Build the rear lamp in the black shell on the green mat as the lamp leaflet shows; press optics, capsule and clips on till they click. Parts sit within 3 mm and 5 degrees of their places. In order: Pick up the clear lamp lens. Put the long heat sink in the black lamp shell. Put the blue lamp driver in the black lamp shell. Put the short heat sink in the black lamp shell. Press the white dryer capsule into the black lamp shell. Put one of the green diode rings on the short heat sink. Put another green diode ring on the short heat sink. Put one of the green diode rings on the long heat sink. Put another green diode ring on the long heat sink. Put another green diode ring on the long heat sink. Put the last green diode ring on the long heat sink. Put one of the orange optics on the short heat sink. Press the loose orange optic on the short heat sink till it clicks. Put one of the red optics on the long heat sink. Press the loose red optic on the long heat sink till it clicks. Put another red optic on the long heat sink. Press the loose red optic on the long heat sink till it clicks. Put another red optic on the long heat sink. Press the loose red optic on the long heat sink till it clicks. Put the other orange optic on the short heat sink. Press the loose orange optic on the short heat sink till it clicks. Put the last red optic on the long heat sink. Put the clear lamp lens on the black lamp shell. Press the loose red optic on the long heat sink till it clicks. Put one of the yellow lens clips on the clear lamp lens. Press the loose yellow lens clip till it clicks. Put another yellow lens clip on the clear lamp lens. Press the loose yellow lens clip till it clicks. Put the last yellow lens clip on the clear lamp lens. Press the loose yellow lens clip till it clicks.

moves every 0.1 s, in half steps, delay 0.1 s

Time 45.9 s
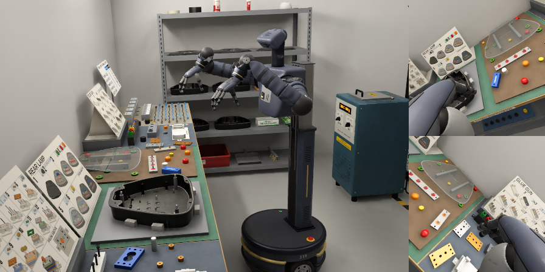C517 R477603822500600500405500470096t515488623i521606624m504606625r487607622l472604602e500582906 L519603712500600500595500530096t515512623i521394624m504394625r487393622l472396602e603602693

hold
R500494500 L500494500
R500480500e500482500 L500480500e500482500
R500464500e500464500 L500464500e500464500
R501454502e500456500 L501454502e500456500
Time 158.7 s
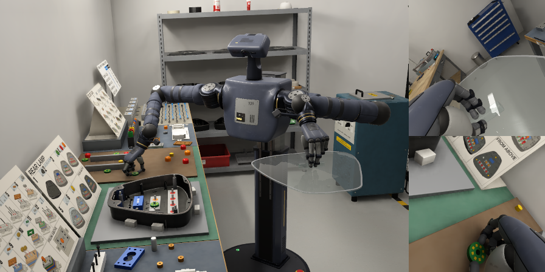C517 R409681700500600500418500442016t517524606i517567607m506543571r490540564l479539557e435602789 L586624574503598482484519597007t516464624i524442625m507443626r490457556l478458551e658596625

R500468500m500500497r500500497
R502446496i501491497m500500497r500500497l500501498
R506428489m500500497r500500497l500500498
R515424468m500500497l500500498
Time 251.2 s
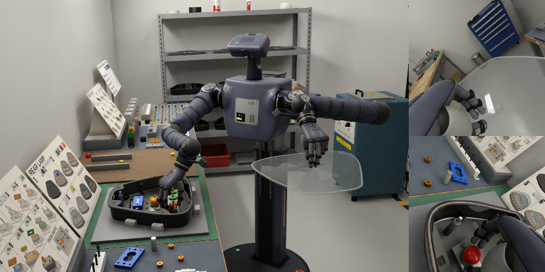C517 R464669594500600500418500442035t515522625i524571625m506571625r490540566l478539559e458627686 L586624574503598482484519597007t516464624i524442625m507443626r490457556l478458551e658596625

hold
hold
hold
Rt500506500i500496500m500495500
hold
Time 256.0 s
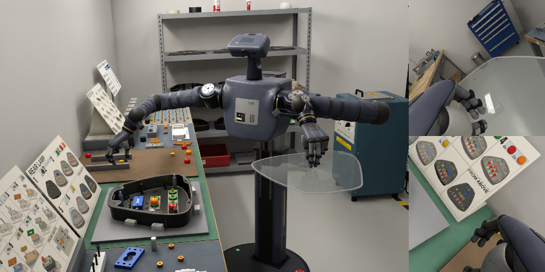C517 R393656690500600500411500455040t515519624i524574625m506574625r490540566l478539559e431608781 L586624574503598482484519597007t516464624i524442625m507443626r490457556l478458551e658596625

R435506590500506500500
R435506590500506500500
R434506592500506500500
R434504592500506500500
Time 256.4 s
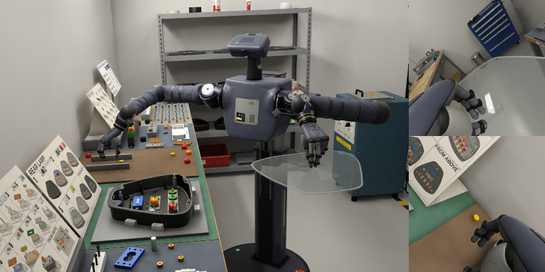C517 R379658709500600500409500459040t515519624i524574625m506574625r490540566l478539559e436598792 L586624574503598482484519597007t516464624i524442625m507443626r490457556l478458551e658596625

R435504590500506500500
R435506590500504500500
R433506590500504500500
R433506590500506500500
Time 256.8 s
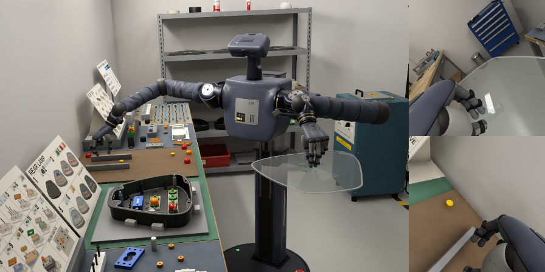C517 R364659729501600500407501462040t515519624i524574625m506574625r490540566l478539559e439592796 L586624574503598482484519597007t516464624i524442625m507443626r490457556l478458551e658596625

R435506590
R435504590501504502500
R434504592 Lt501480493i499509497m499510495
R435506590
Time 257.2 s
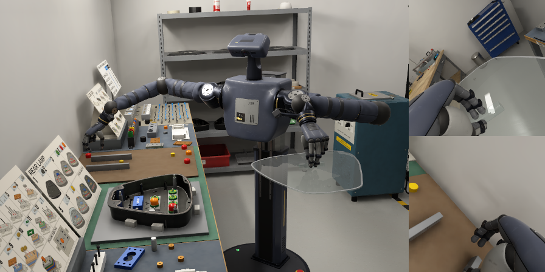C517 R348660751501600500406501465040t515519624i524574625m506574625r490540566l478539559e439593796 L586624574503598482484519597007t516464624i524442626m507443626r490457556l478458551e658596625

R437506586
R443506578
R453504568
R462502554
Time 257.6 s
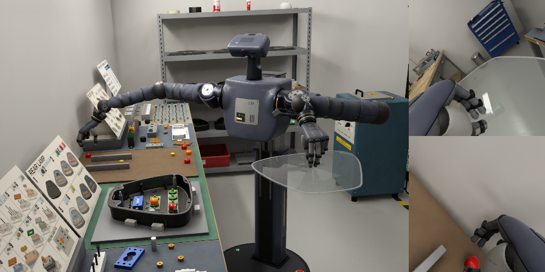C517 R337661766501600500406501465040t515519624i524574625m506574625r490540566l478539559e436599792 L586624574503598482484519597007t516464624i525442626m507442626r490457556l478458551e658596625

R476502534
R489502515
hold
hold
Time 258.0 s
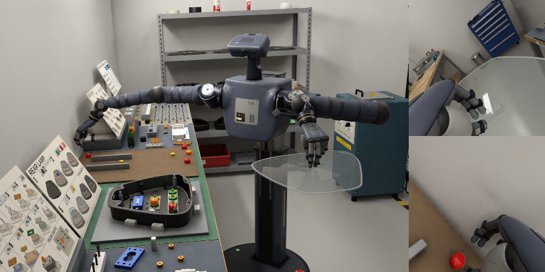C517 R334661769500600500406500465040t515519624i524574625m506574625r490540566l478539559e434602788 L586624574503598482484519597007t516464624i525442626m507442626r490457556l478458551e658596625

hold
R503520500
R506540500498500501500
R504550499
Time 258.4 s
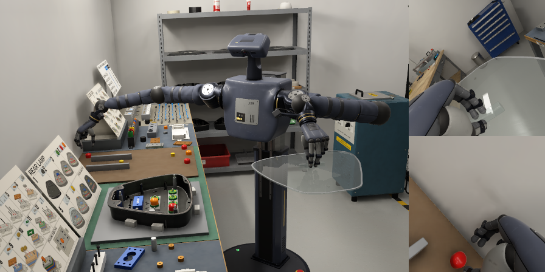C517 R335667769500600500406500465040t515519624i524574625m506574625r490540566l478539559e434603789 L586624574503598482484519597007t516464624i525442626m507442626r490457556l478458551e658596625

R503550500
R500544500
R500532500500502500500
R500516500
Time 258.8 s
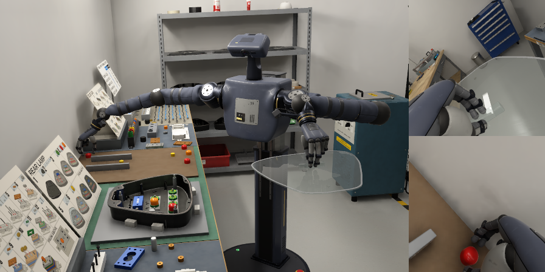C517 R335674769500600500406500466040t515519624i524574625m506574625r490540566l478539559e434606787 L586624574503598482484519597007t516464624i525442626m507442626r490457556l478458551e658596625

R501504502
hold
hold
Rt500505500i500496500m500496500
Ri500495500m500495500
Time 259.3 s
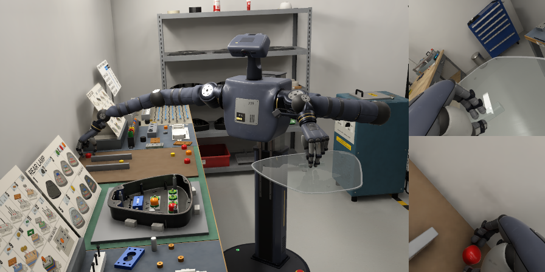C517 R335675769500600500406500466038t515520625i524573625m506573625r490540566l478539559e434607787 L586624574503598482484519597007t516464624i525442626m507442626r490457556l478458551e658596625

Rt500505500i500495500m500495500
Rt500505500i500495500m500495500
Rt500504500i500495500m500495500 Lt502480492
Rt500501500i500495500m500495500
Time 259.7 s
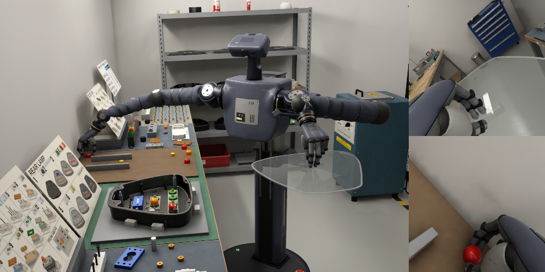C517 R335675769500600500406500466027t515525625i524566626m506567626r490540566l478539559e434607787 L586624574503598482484519597007t516464624i525442626m507442626r490457556l478458551e658596625

Rt500504499i499499499m500498499
Rt501512497i499497499m500497498r500500498l501500499
Rt501519495i499494498m500494497r500500497l501500497
Ri499492498m499493497r500500497
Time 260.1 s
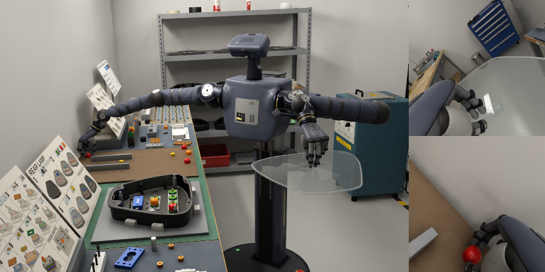C517 R335675769500600500406500466025t515527624i524567625m506567625r490540564l479539558e434607787 L586624574503598482484519597007t516464624i525442626m507442626r490457556l478458551e658596625

R500496500i499491498m499491497r500500497l501500497
R500478500r500500497
R502458496500498500500r500500497l500500498
R513452475t502517495r500500497l500500498
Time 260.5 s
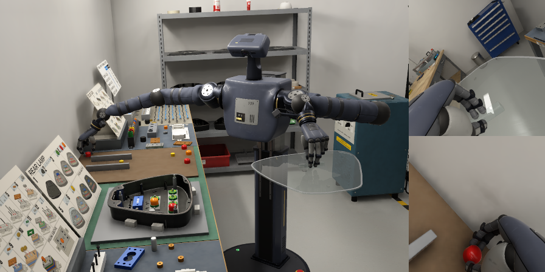C517 R335671768500600500406500465024t515527624i524566625m506566625r490540561l479539555e434604788 L585624574503598482484519597007t516464624i525442626m507442626r490457556l478458551e658596625

R527458445
R540472421r500501497l500501498
R545488405
R545498400499498498500
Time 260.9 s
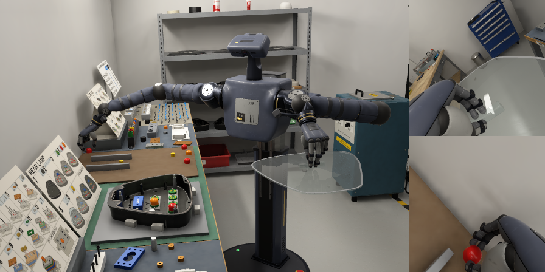C517 R343664753499600500406500465024t515527624i524566625m506566625r490541557l479540552e437598793 L586624574503598482484519597007t516464624i525442626m507442626r490457556l478458551e658596625

R545500400499496498500r499501499l500501499
R551498400499494498500
R554496400500494500500
R556494403500494500500r500501499l500501499
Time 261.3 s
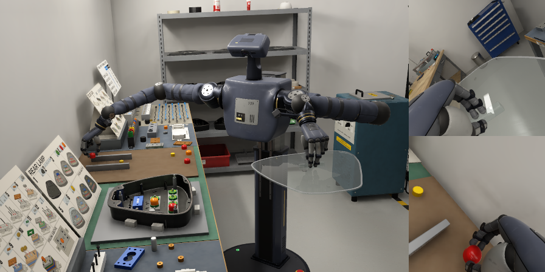C517 R356664728500600500408500461024t515528624i524566625m506566625r490542557l478541551e436599792 L586624574503598482484519597007t516464624i525442626m507442626r490457556l478458551e658596625

R561492405499494498500 Lt502480492i497510496
R565490410499494498500
R569488411499494498500
R570486416500494500500
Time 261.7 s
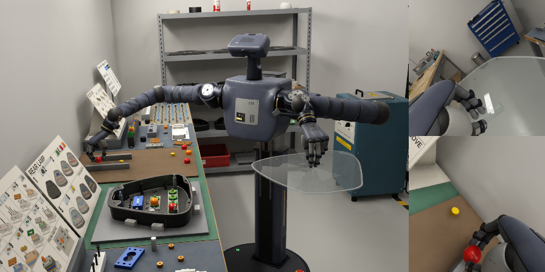C517 R370661709500600500410500457024t515528624i524566625m506566625r490542556l478542551e434603789 L586624574503598482484519597007t516464624i524442626m506442626r490457556l478458551e658596625

R573486416500494500500
R573484416
R573484416499496498500e483528459
R574484417500494500500
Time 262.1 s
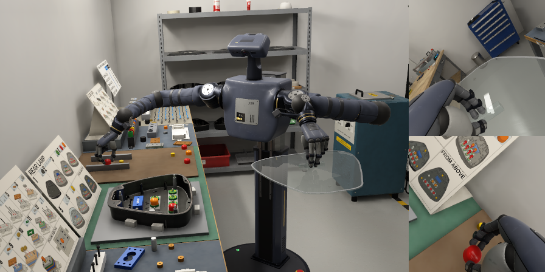C517 R386658690500600500411500454024t515528624i524566625m506566625r490542556l478542551e431609781 L586624574503598482484519597007t516464624i523442626m506442626r490457556l478458551e658596625

R574484417500494500500
R574486417500494500500
R574486417500494500500
R577490418502494499500
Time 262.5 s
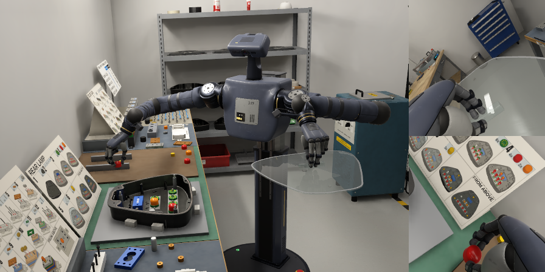C517 R400655675499600500413499451024t515528624i524566625m506566625r490542556l478542551e428617768 L586624574503598482484519597007t516464624i523442626m506442626r490457556l478458551e658596625

R577492418500494497500e490530416
R577494418499494498500i498491497r500501500e495528415
R575496419500494500500e499524411
R577498418500494500500
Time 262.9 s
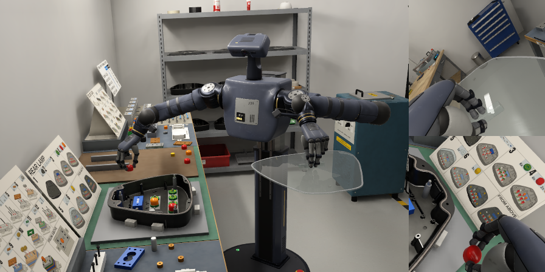C517 R417654657500600500415500447024t515527624i524566625m506566625r490543556l478542551e427623749 L586624574503598482484519597007t516464624i523442626m506442626r490457556l478458551e658596625

R578500419500494500500t502514497i499492498m501493498
R578502419500494500500t501511497i499493498m501494498
R575498419
R577500420500496500500e527506405
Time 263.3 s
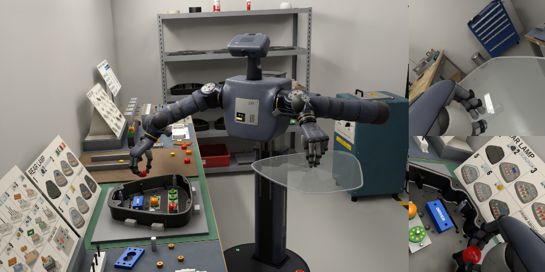C517 R434654639500600500417500444024t515527624i524566625m507566625r490543556l478542551e431628727 L586624574503598482484519597007t516464624i523442626m506442626r490457556l478458551e658596625

R577500420i499494498e531502407
R578500419498498501500e539502408
R577502420e546502410
R570508428e548500418
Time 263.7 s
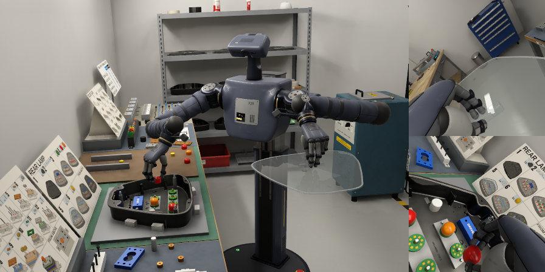C517 R452655619500600500418500442024t515526624i524566625m507566625r490543556l478542551e439628707 L586624574503598482484519597007t516464624i523442626m506442626r490457556l478458551e658596625

R560516440
R541524459
R522530476
R508522491
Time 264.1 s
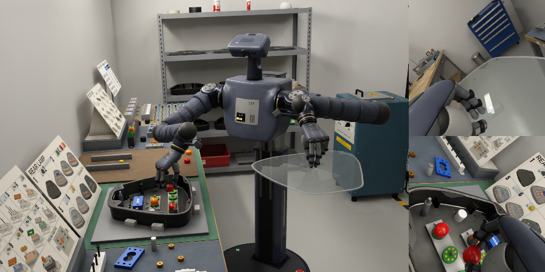C517 R460659611500600500418500443024t515526624i524566625m507566625r490543556l478542551e447629697 L586624574503598482484519597007t516464624i523442626m506442626r490457556l478458551e658596625

R502506499
hold
hold
hold
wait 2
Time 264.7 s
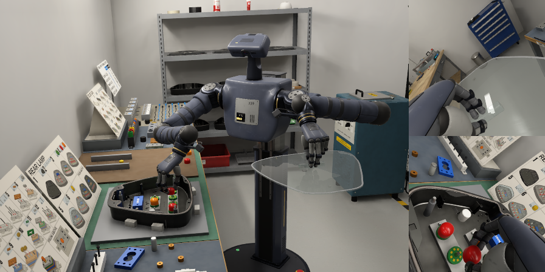C517 R460660611500600500418500442024t515526624i524566625m507566625r490543556l478542551e447630697 L586624574503598482484519597007t516464624i523442626m506442626r490457556l478458551e658596625

hold
R506512489
R514524480
R512524484
R503516495
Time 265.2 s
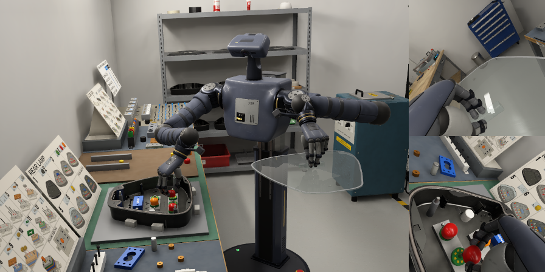C517 R462664608500600500418500442024t515526624i524566625m507566625r490543556l478542551e450631695 L586624574503598482484519597007t516464624i523442626m506442626r490457556l478458551e658596625

R500512500
R500512503
R500512503
R500510500
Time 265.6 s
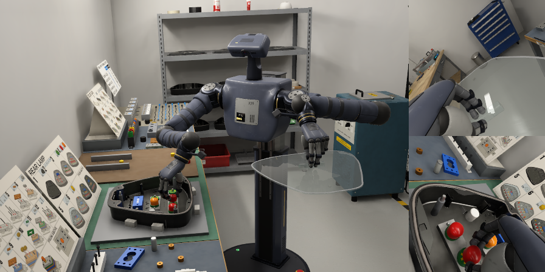C517 R462666608500600500418500442024t515527624i524566625m507566625r490543556l478542551e450632695 L586624574503598482484519597007t516464624i523442626m506442626r490457556l478458551e658596625

R500512500
R501510502t502513497i499494499m499494498 Lt501480492m499510495
R500506503
Rt502514497i499493499
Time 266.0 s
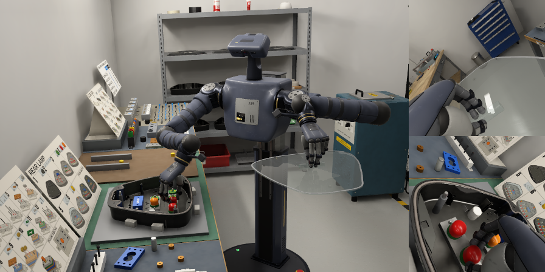C517 R463669608500600500418499442024t515527624i524566625m506566625r490543556l478542551e451633696 L586624574503598482484519597007t516464624i523442626m506442626r490457556l478458551e658596625

Rt502515496i499492498m500493497
Rt502517496i499491498m500492497
Rt501513497i499493498m500494498
Rt500504499i499498499m500498499
Rt500499500i500501500m500501500
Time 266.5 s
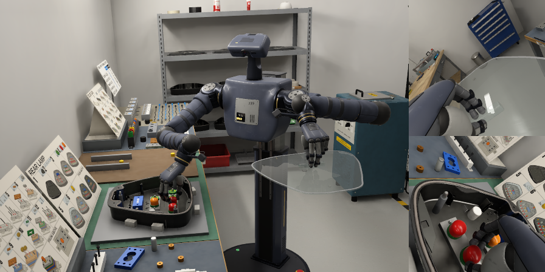C517 R463669608500600500418499442025t515526624i524566625m506566625r490543556l478542551e451633696 L586624574503598482484519597007t515464624i523442626m506442626r490457556l478458551e658596625

Rt500498500i500502500m500502500
Rt500497500i500503500m500503500
Rt500497500i500504500m500504500
hold
Rr500500503l500499501
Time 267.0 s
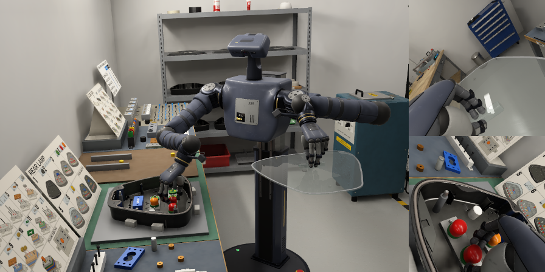C517 R462669608500600500418500442032t515523624i524570625m506570625r490543556l478542551e451634696 L586624574503598482484519597007t515464624i523442626m506442626r490457556l478458551e658596625

R498494501r500499504l501498505
R498480501r500498507l500498504
R497466500r500499504l501499506
R486468493r500500503
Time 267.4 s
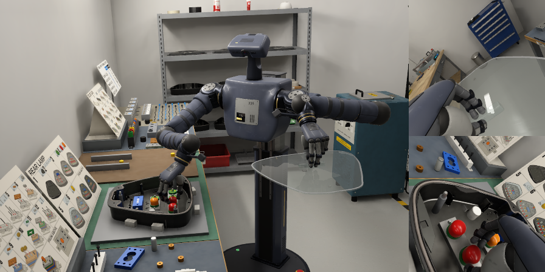C517 R462666608500600500418500443034t515522624i524571625m506571625r490541562l478540555e450632695 L586624574503598482484519597007t515464624i523442626m506442626r490457556l478458551e658596625

R478480487r500500502l501499504e493478492
R476494484l500500502
R478504487r500499501l500500501
R489516494r500499501
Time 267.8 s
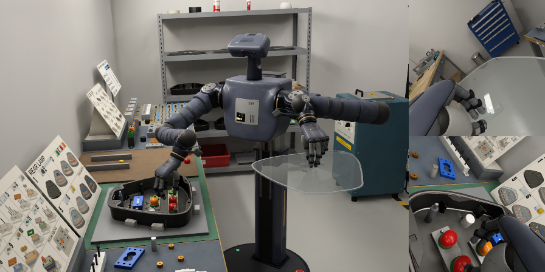C517 R458663605500600500418500443034t515522624i524571625m506571625r490541564l479539559e450629694 L586624574503598482484519597007t515464624i523442626m506442626r490457556l478458551e658597625

R496524498r500499501
R500532503r500499501
R497538503
R496538501
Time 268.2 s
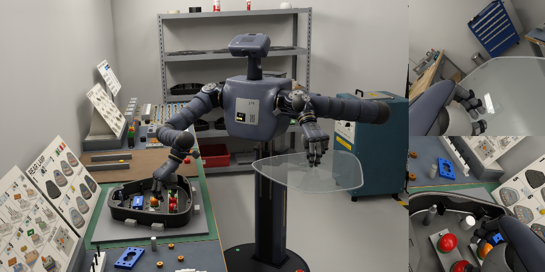C517 R458664604500600499418499442033t514523624i524571625m506571625r490540566l479539559e450630694 L586624575503598481484519597007t515464624i523442626m506442626r490457556l478458551e658596625

R496534501t501498501
R497518503
R498500504
R505492509
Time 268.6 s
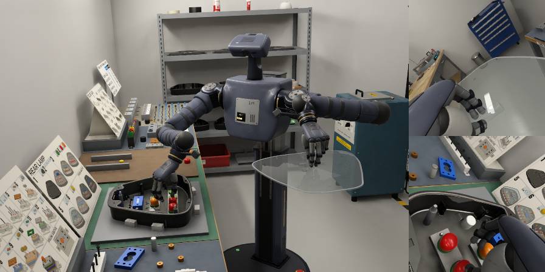C517 R457664604501600500418501442033t515523624i524571625m506571625r490540566l479539559e450630694 L586624574503598482484519597007t515464624i523442626m506442626r490457556l478458551e658597625

R516488515t501498501
R524494519
R524504519t500501500
R515520511
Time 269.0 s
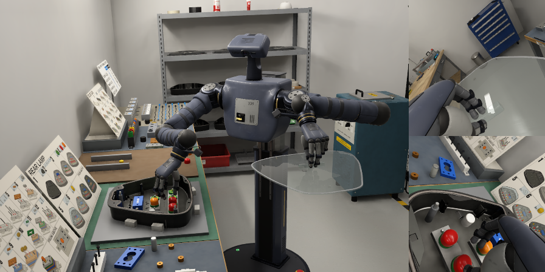C517 R461663607500600500418500442035t515521625i524571625m506571625r490540566l479539559e450631695 L586624574503598482484519597007t515464624i523442626m506442626r490457556l478458551e658597625

R504530505
R500526500
R501516502
R501506502
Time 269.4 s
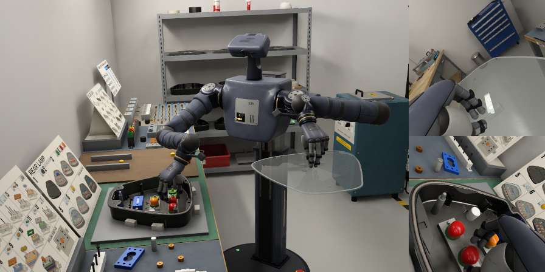C517 R462668607500600500418500442034t515522625i524571625m506571625r490540566l479539559e451633696 L586624574503598482484519597007t515464624i523442626m506442626r490457556l478458551e658597625

hold
hold
Rt500505500i499496500m500496500
Rt500506500i499495500
Ri500495500m500496500
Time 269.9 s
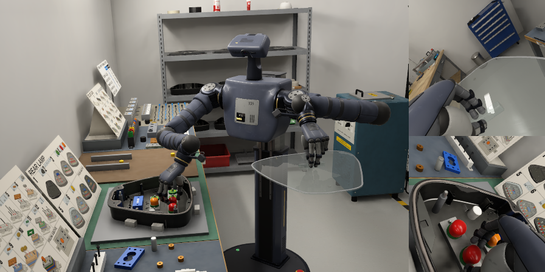C517 R462669608500600500418500442030t515524625i524569625m506569625r490540566l479539559e451634696 L586624574503598482484519597007t515464624i523442626m506442626r490457556l478458551e658597625

Rt500500499i500495500m500496500
Ri500500499m500496500 Lt500481492i499509496m499509495
Rt500502500i500499500m501500500
Rt500511498i499496499m500498499r500500499l500500499
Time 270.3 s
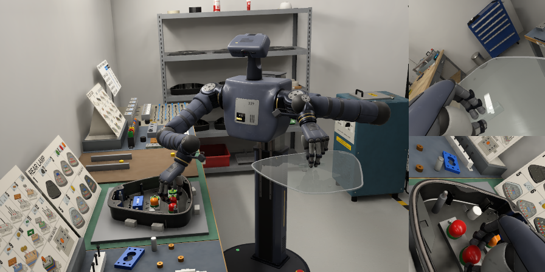C517 R462669607500600500418500442027t515524624i524567625m506565625r490540566l479539559e451634696 L586624574503598482484519597007t515464624i524442625m506442626r490457556l478458551e658597625

Rt501519496i499491499m500495498r500500497l500500497
Ri499492498l501500497
R498494501i499491498m500493498r500500497
R498492501i499491497r500500497l501501498
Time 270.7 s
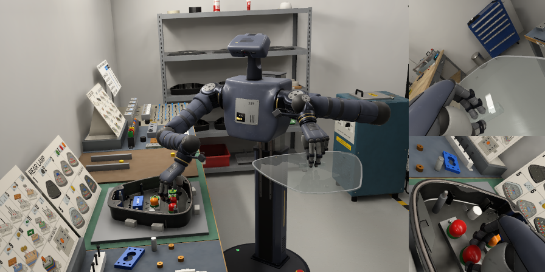C517 R462669608500600500418500442024t515527624i524566626m506566625r490540563l479539557e451634696 L586624574503598482484519597007t514464624i524442625m505442626r490457556l478458551e658597625

R498492501m500493497l500500498
Rt502519495i498490497m499492497r500500497l500500498
Rt502521493i498489497m499491496l500500498
Rt502522493r500501497l500501498
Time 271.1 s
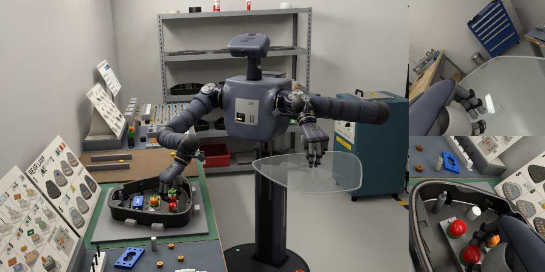C517 R462668608500600500418500442024t515527625i524566625m506565625r490540559l479540554e451633696 L586624574503598482484519597007t514464624i524442625m505442626r490457556l478458551e658597625

Rl500501498
Rt502517495i499491497m500493497
R500498500t501506499i500497499m500498499r500500501l500499500e497492500 L508496501t502481492i498509497
R500500500t500499500i500501500m500501500l500499501 L517496498
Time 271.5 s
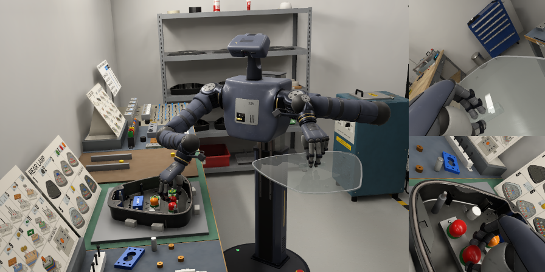C517 R462668608500600500418500442025t515526625i524566625m506565625r491540558l478540552e450633696 L587624573503598482484519597007t514464624i524442625m505442626r490457556l478458551e659596626

Rt500498500i500502500m500502500r500499501 L526496499500498500500
R500500503t500498500i500504500m500503500 L531496499
Rt500497500i500505500m500504500 L538496498500496500500
R500498503t500496500i500505500m500505500r500500502l500500502 L543496497500492500500
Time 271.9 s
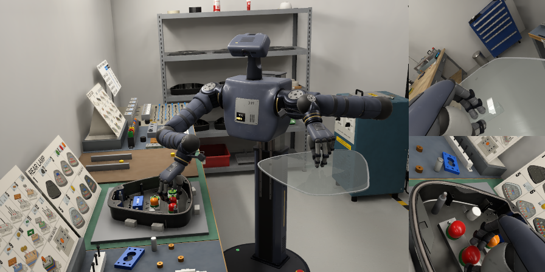C517 R462668608500600500418500442033t515522625i524571625m506569625r491540559l478540553e450632696 L594624573504598482482518597007t514464623i524442625m505442626r490457556l478458551e663592632

R501482502t500497500r500499503 L550496499500490500500
R501462502r499501505l500500504 L554496501500488500500
R501444502 L561496503497484500500
R498436501r500501503l500500503 L564496503497484500500
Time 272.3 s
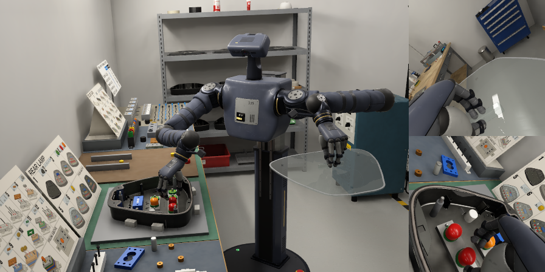C517 R462661608500600500418500443037t515520625i524573625m506572625r490540563l478540557e450630695 L605624573505598482473519595007t514464623i524442625m505442626r490457556l478458551e668586642

R497436503500502500500m501501500r500500502 L562496504500484500500
R495440507r500500502 L556496504500486500500t503481493
R489454512t500501500l501500501 L549496505500490500500
R483470514 L545496506500492500500
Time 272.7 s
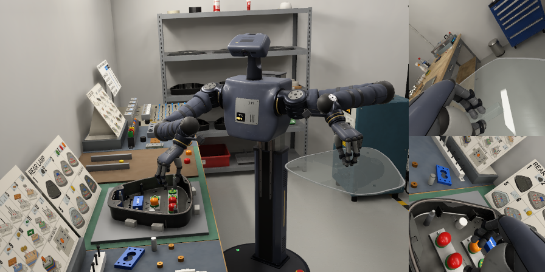C517 R461649609500600500418499443038t515520625i524573625m507573625r490540566l478540559e448625693 L617624573506598483464518592007t515464624i524442625m505442625r490457556l478458551e672581652

R488486510 L538494507499494498500
L529496506
L524496503e506502522
Re497494500 L518496503e504502517
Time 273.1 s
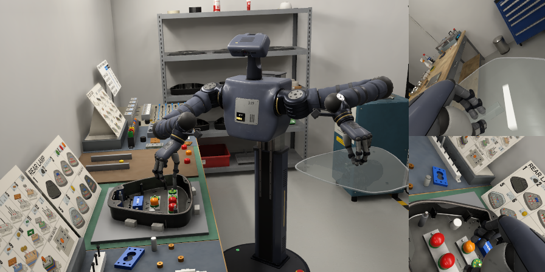C517 R460647610500600500418500443037t515521625i524573625m507573625r490540566l479540559e447624694 L625624574507598483462519591007t515464624i524442625m505442625r490457556l478458551e673579658

L511496504500498500500
hold
hold
hold
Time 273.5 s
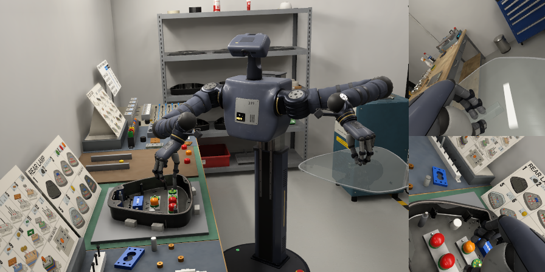C517 R460647610500600500418500443037t515521625i524573625m507573625r490540566l479540559e447623694 L626624575508598483461519590007t515464624i524442625m505442625r490457556l478458551e673579660

hold
hold
B500500496
B500500485
